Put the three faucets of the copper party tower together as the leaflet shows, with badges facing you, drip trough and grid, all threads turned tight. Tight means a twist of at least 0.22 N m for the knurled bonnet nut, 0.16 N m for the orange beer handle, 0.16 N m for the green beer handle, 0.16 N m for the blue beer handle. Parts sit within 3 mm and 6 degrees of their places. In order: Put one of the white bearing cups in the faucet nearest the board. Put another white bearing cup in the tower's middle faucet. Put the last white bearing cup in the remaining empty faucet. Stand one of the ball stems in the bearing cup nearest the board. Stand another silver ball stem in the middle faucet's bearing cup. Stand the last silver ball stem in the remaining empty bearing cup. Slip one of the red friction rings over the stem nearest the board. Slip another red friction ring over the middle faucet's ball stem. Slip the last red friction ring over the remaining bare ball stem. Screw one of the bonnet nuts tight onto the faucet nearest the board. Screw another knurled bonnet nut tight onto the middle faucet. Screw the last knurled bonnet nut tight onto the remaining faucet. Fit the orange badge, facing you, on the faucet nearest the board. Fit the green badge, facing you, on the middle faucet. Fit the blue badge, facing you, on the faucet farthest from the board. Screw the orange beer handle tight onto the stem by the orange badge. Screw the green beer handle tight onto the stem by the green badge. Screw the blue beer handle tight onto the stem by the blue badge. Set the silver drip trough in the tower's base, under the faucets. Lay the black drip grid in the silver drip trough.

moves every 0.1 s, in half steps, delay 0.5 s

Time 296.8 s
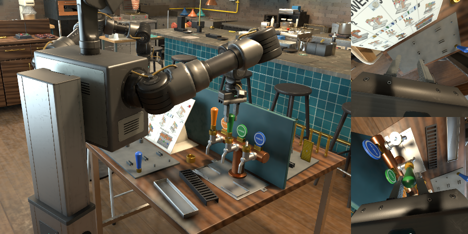C521 R555636586500600500409500458030e566548529 L457632682500600500490500400044e401548659

R499500498500630500500e502502499
R499500498500630500500e498494501
R497500499500630500500
R497500499500628500500e502506499
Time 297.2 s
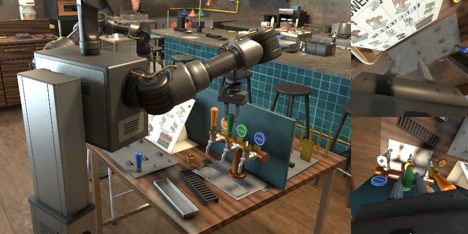C521 R555636586500600500416500554030e565548529 L457632682500600500490500400044e401548658

R497500499500630500500e498496501
R498500501500630500500
R498500501500630500500e502504499
R498500501500630500500e498496501
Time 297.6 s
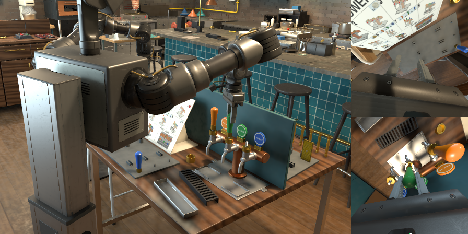C521 R555636586500600500490500599030e565547529 L457632682500600500490500400044e402547659

R498500501500630500500
R498500501500622500510e502506499
R499500503500580500509
R499500503500534500500
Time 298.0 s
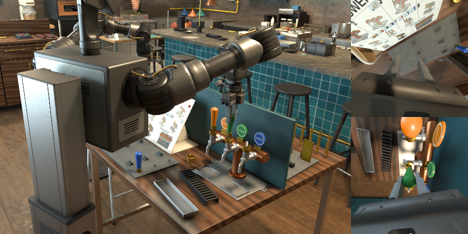C521 R555636586500600500562500578030e565547529 L457632682500600500490500400044e402548659

hold
R500498500500492500500
R501498497500450500500
R501500497500404500500
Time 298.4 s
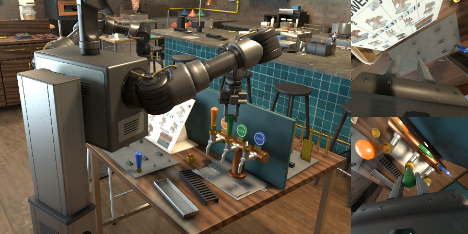C521 R555636586500600500600500491030e566548529 L457632682500600500490500400044e402548659

R499500498500376500500e492482503
R500500500500370500500
R500498500500370500500
R500500500500372500500e491482503
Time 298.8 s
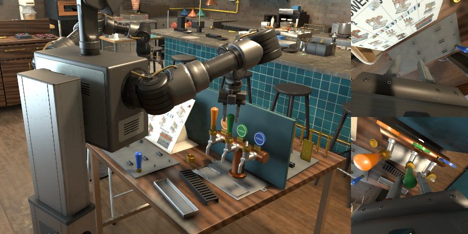C521 R555636586500600500597500476039e566548529 L457632682500600500490500400044e401548658

R500500500500370500500
R500500500500370500500e498494501
R500500500500372500500
R502500499500372500500
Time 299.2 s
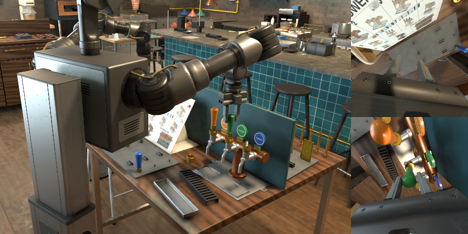C521 R555636586500600500587500550039e565546529 L457632682500600500490500400044e402548659

R501500502500370500500e500502500
R498500501500370500500
R498500501500372500500
R500498500500370500500e502502499
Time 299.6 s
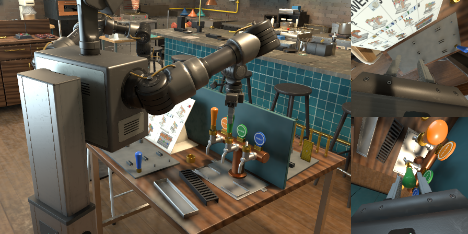C521 R555636586500600500515500599039e563543530 L457632682500600500490500400044e402548659

R500500500500370500500
R500500500501370502500e502504499
R500500500500370500500e500502500
R497500499500370500500
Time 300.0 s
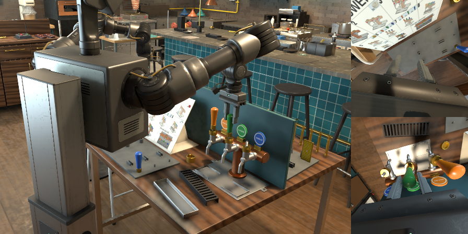C521 R555636586500600500433500574039e563543530 L457632682500600500490500400044e401548659

R497500499500372500500e500500500
R498498501500372500500
R500500500500372500500
R500500500500378500479
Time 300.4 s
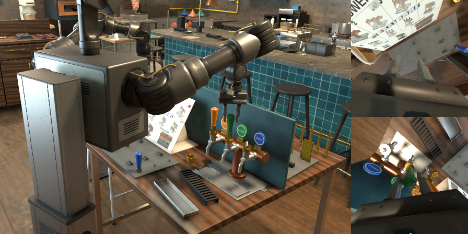C521 R555636586500600500400500494039e563543530 L457632682500600500490500400044e402548659

R500500500500420500500
R499498498
R500498500500494500500
hold
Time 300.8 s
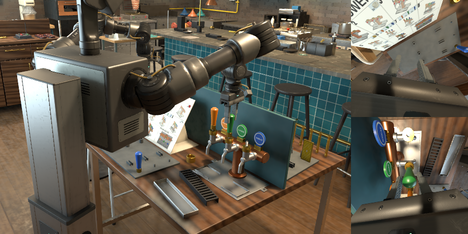C521 R555636586500600500442500419039e563543530 L457632682500600500490500400044e401548658

hold
hold
hold
R500498500500550500500
